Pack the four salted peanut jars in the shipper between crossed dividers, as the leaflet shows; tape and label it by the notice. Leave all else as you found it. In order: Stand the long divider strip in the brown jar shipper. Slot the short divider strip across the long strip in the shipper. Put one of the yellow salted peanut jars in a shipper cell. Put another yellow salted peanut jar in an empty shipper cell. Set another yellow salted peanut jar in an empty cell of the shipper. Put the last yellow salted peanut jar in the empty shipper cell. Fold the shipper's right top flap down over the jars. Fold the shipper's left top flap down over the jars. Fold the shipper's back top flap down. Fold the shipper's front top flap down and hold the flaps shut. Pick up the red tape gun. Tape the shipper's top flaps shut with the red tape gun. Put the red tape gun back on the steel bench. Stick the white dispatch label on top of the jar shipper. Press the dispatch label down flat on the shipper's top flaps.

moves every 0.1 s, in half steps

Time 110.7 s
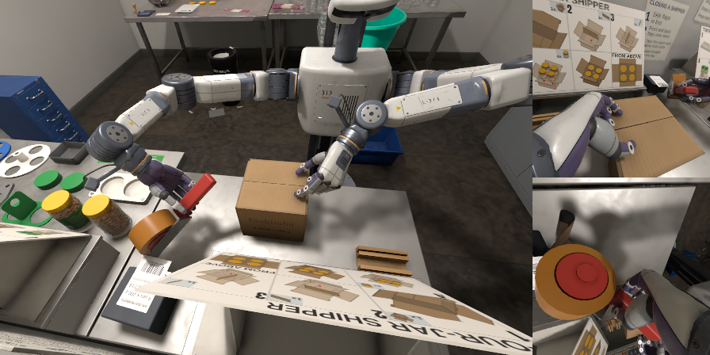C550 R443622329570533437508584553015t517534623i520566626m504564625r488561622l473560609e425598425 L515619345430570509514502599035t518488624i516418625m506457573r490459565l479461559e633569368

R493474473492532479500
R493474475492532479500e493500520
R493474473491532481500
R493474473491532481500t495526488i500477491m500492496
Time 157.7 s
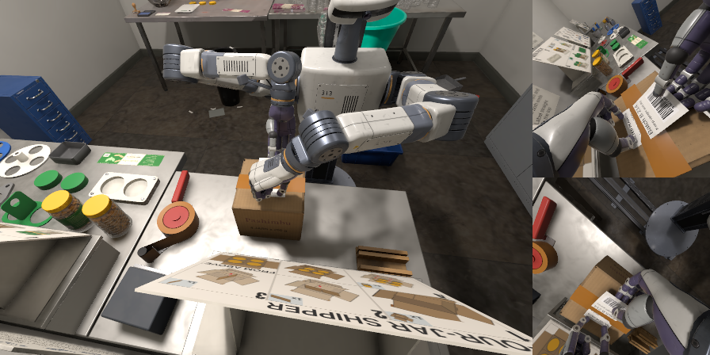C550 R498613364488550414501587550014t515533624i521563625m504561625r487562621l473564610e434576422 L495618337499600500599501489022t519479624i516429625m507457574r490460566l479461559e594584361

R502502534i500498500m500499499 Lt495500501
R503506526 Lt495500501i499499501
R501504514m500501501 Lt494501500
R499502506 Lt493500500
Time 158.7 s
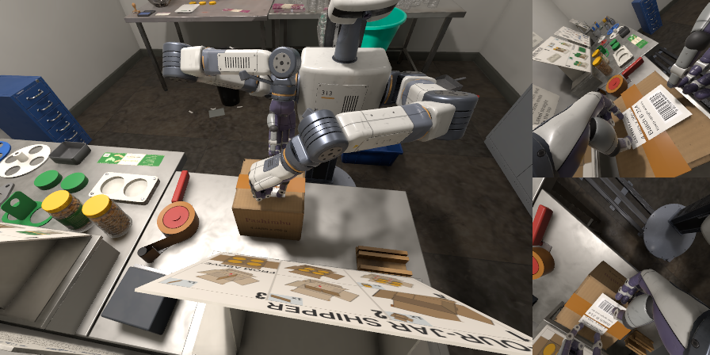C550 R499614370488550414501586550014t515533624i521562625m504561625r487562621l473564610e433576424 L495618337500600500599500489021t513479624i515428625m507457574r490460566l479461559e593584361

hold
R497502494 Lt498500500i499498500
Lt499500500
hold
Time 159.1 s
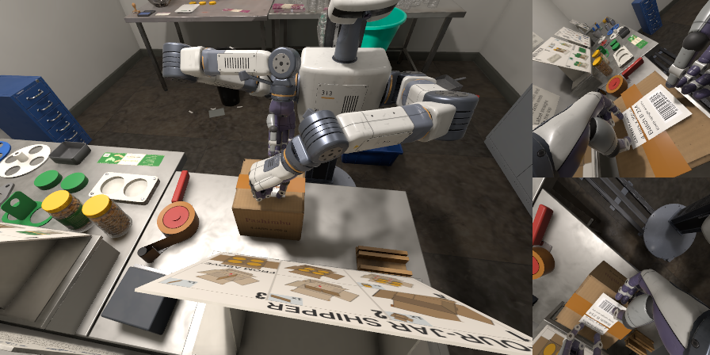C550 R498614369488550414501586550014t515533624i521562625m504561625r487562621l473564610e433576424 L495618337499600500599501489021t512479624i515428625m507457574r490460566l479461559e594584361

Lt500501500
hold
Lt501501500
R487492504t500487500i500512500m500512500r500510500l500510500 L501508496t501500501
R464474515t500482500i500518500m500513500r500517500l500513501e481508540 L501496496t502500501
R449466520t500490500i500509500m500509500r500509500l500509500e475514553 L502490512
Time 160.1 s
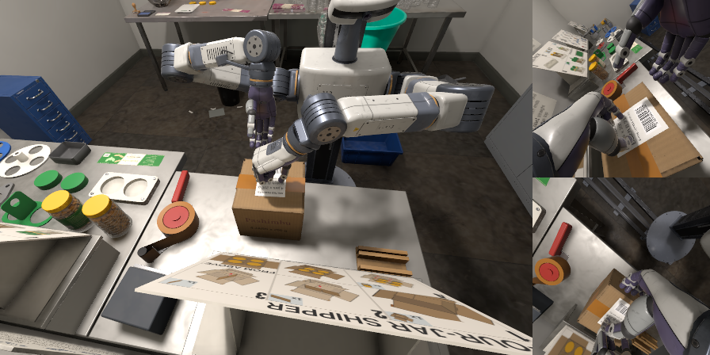C550 R484605373488550414501586550077t515501625i521593626m504592626r487593622l473593608e426582436 L497617349500600500599500489022t515479625i515427625m507457574r490460566l479461559e599579362

R420468494l500504499 L503518528e512498498
R403464491 L499520506e504504497
R399464490r500501500
R396462488 L498506500
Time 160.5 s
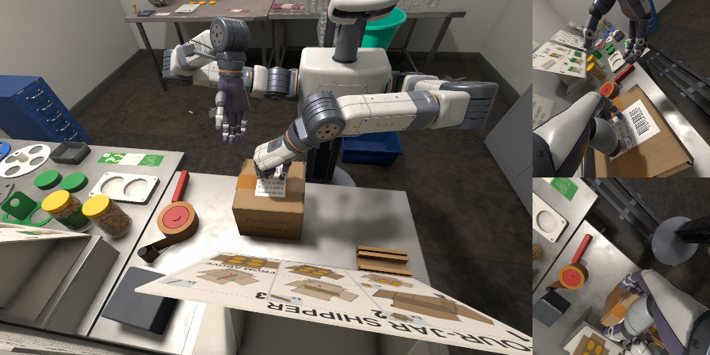C550 R467598372488550414501586550080t515499624i521594625m504594626r487594622l473594607e422589445 L497618351500600500599500489022t515479625i515428625m507457574r490460566l479461559e601578362

R398464486 L500496500
R404466487498502502500 L501492518
R415468491 L504490554
R440474495 L506498564
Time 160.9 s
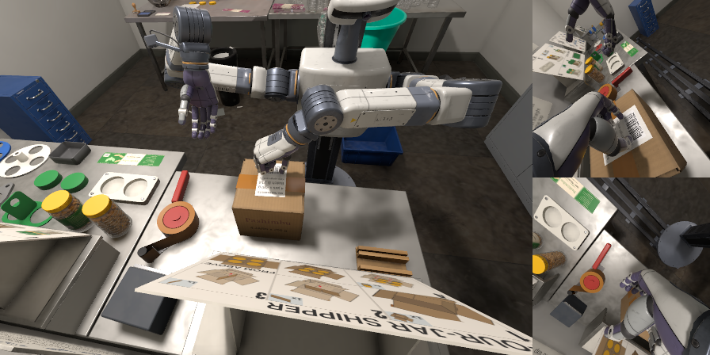C550 R446590369488550414501586550080t515499624i521594625m504594626r487595622l473594607e420594449 L498617357500600500599500489022t515479625i515427625m507457574r490460566l479461559e602577362

R469486498 L505512540
L503520508e504500499
L502514498
L500506498
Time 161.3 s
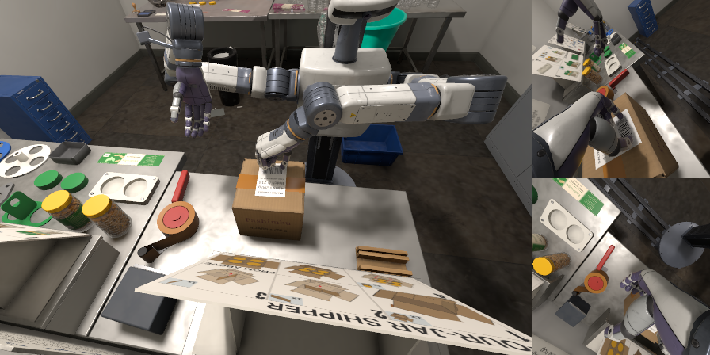C550 R444589369487550414501587550080t515499624i521594625m504594626r487595622l473594607e420594450 L498618360500600500599500489021t515478624i515427625m507457574r490460566l479461559e603575363

L500496498
L511490496
L536490496
L542500496
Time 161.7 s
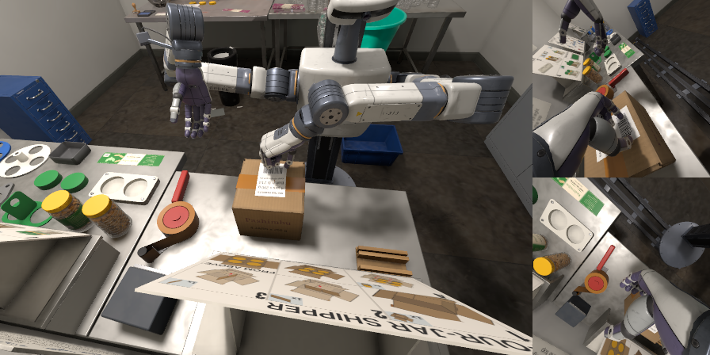C550 R443590369487550414501587550080t515499624i521594625m504594626r487595622l473594607e420594449 L503617360500600500599500489022t515479625i515427625m507457574r490460566l479461559e606575363

L526514497
L506518499e506502497
L498512500e500498500
L500504500e498498500
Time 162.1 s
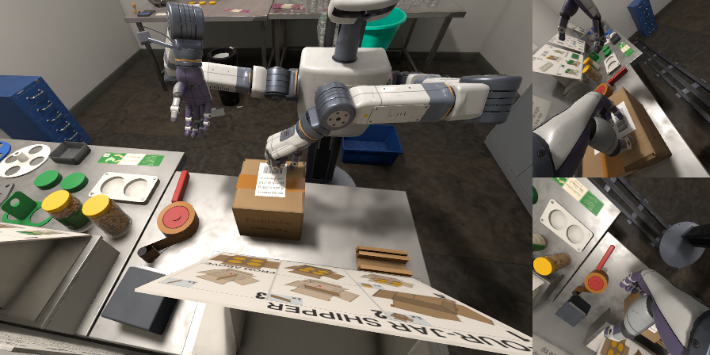C550 R444589369487549414501587550080t515499624i521594625m504594626r487595622l473594607e420594450 L504618360499600500599501489022t515479625i515428625m507457574r490460566l479461559e610575362

L500494498e496498503
L496490478e492502499
L492490445e483514495
L493502438
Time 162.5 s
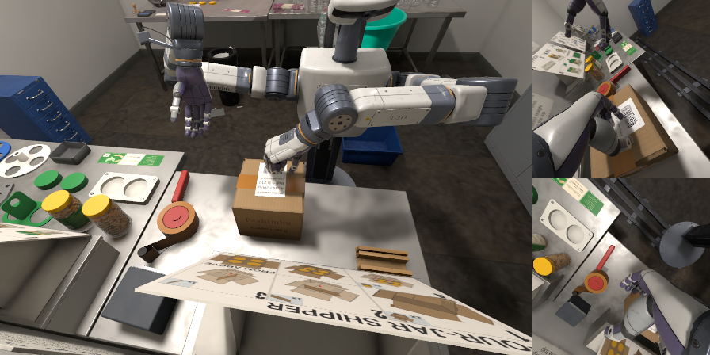C550 R444589369487549414501587550080t515499624i521594625m504594626r487595622l473594607e420594450 L504617355500600500599500489022t515479625i515427625m507457574r490460566l479461559e608576362

L495516462
L500518490
hold
L500506500
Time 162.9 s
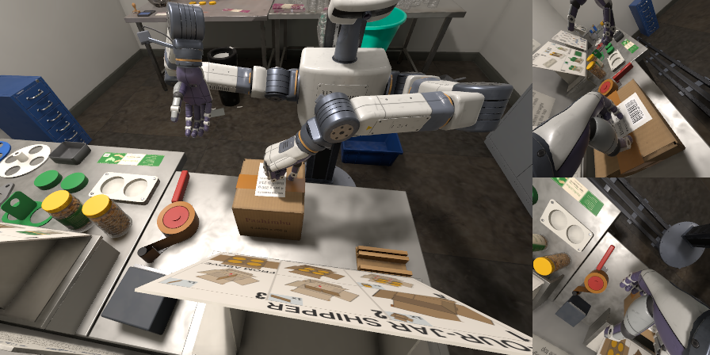C550 R444589369487549414500587550080t515499624i521594625m504594626r487595622l473594607e420594450 L503618350499600500599501489021t515478624i515427625m507457574r490460566l479461559e607579361

L500496498
L498490480
L494490446
L493502438e473516497
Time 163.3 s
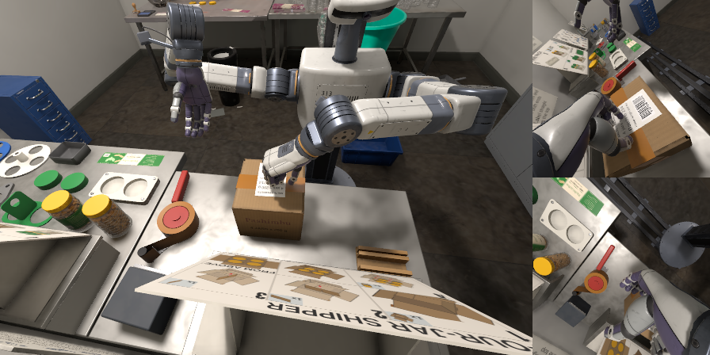C550 R444589369487549414501587550080t515499624i521594625m504594626r487595622l473594607e420594449 L503617343500600500599500489021t515479625i515427625m507457574r490460566l479461559e605580360

L495518462
L498518490
L502510502
hold
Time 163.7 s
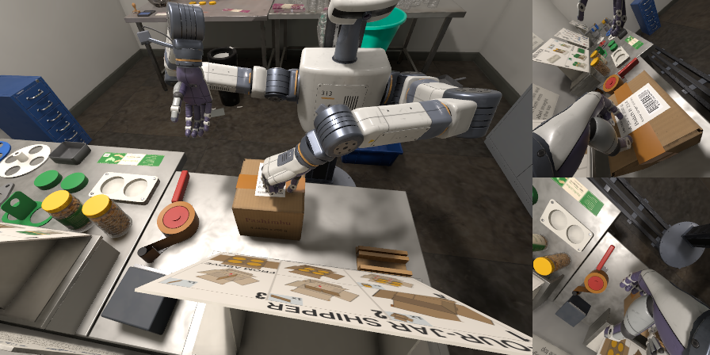C550 R444589369487549414500587550080t515499624i521594625m504594626r487595622l473594607e420594449 L502618340499600500599501489021t515478624i514427625m507457574r490460566l479461559e603582360

L500510500i501500500
hold
hold
Lt500501500
hold
Lt500502500i500501501
R500500500
hold
Lt501500500
Lt500499500
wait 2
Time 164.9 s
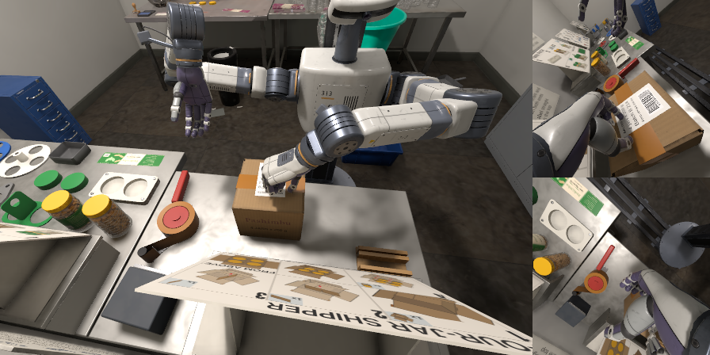C550 R444589369487549414501587550080t515499624i521594625m504594626r487595622l473594607e420594450 L502618340499600500599501489021t515479624i515428626m507457574r490460566l479461559e603582360

L504484501i501500500
L510456500t500505500i501494500
L535434502t500517500i500483499
L564428507t500521500i499479499e553464511
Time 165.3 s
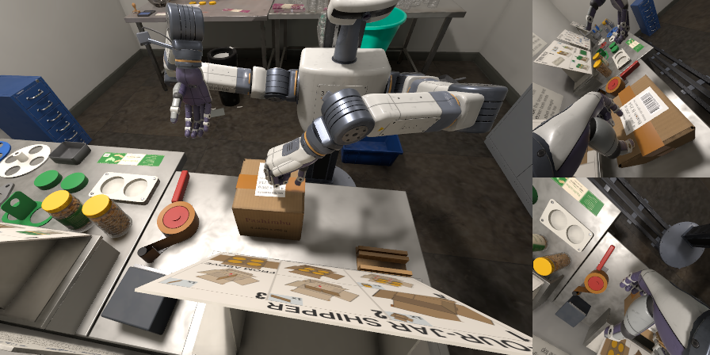C550 R443590369487550414501587550080t515499624i521594625m504594626r487595622l473594607e420594450 L507609341500600500599500489038t515489625i515416626m507457574r490460566l479461559e605579361

L585430507e571464511
L590432504i500494500e574470513
R500500500 L590434504e570476514
L586436505e564480515
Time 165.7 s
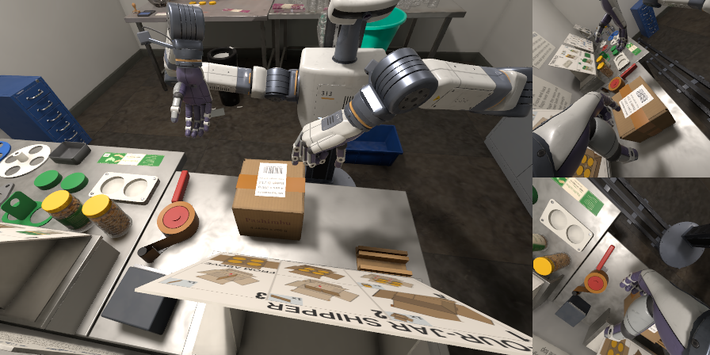C550 R444589369487550414501587550080t515499624i521594625m504594626r487595622l473594607e420594450 L525595342499600500599501489054t515501624i515406625m507457574r490460566l479461559e620573364

L576442504e553482515
L564452505e543486514
L539472503
L516490501
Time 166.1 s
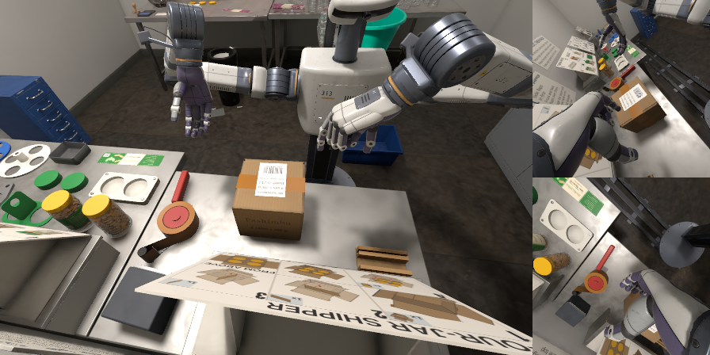C550 R444589369487549414500587550080t515499624i521594625m504594626r487595622l473594607e420594450 L536587343499600500599500489054t515501624i515406625m507457574r490460566l479461559e629570366

hold
hold
hold
hold
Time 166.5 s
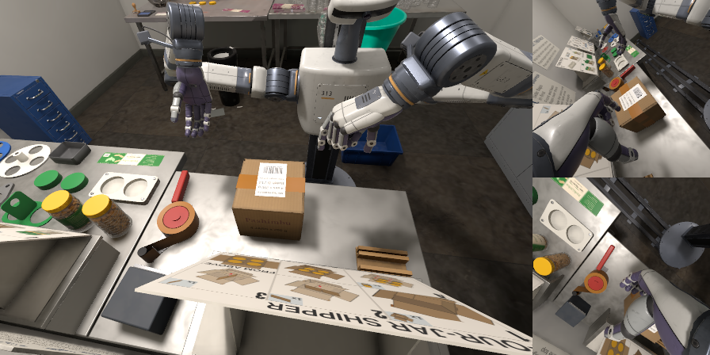C550 R444589369487549414501587550080t515499624i521594625m504594626r487595622l473594607e420594450 L536587343500600500599500489054t515501624i515406625m507457574r490460566l479461559e629570366

hold
hold
hold
hold
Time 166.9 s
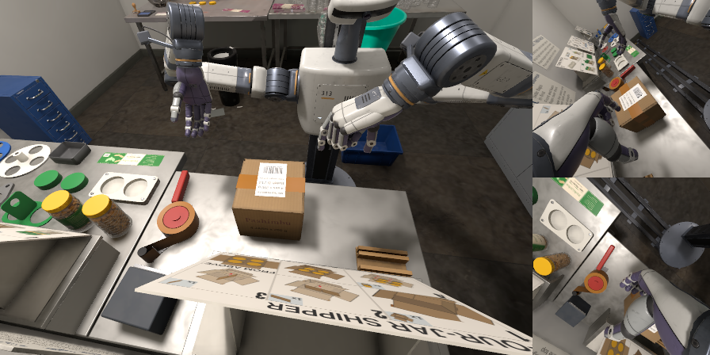C550 R444589369487549414501587550080t515499624i521594625m504594626r487595622l473594607e420594450 L536587343500600500599500489054t515501624i515406625m507457574r490460566l479461559e629570366

done
